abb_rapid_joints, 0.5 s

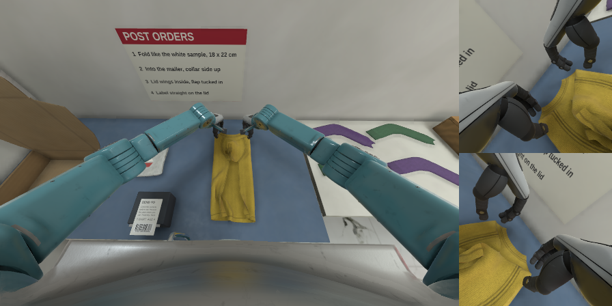R joints 57 13 -66 59 32 -50 34, 613 -81 53, 0 0 -100, 97 25 0, 27, tips 15 26 124, 21 68 125, 4 68 125. L joints 58 10 -66 56 32 -50 34, 614 63 55, -1 0 -100, -97 26 1, 27, tips 15 -26 125, 21 -68 126, 4 -68 126. Torso joints 375. Base. Camera 117 1 619, 56 1 -83, 1 -100 0
T_ROB_R: MoveAbsJ [57.1,13.1,-65.7,58.9,32.1,-49.9,34.2], vmax, fine, tool0;
T_ROB_R: g_MoveTo 26.8;
T_ROB_R: Set_thumb [15.0,26.1,124.3];
T_ROB_R: Set_index [21.0,68.1,125.3];
T_ROB_R: Set_middle [4.1,67.8,125.0];
T_ROB_L: MoveAbsJ [58.0,10.2,-66.0,56.5,32.0,-50.3,34.3], vmax, fine, tool0;
T_ROB_L: g_MoveTo 26.8;
T_ROB_L: Set_thumb [15.0,-26.1,124.6];
T_ROB_L: Set_index [20.8,-68.1,125.8];
T_ROB_L: Set_middle [3.9,-67.7,125.5];
Set_torso [375.1];
Set_base [0.0,0.0,0.0];

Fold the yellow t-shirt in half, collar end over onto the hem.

T_ROB_R: MoveAbsJ [56.3,11.9,-65.8,55.8,31.7,-47.4,33.6], vmax, fine, tool0;
T_ROB_R: g_MoveTo 27.2;
T_ROB_R: Set_thumb [15.1,26.0,124.3];
T_ROB_R: Set_index [21.0,68.2,125.3];
T_ROB_R: Set_middle [4.1,68.4,125.0];
T_ROB_L: MoveAbsJ [57.2,8.5,-66.1,52.1,31.6,-46.9,33.2], vmax, fine, tool0;
T_ROB_L: Set_thumb [15.1,-26.1,124.6];
T_ROB_L: Set_index [20.7,-68.1,125.7];
T_ROB_L: Set_middle [3.9,-67.8,125.5];
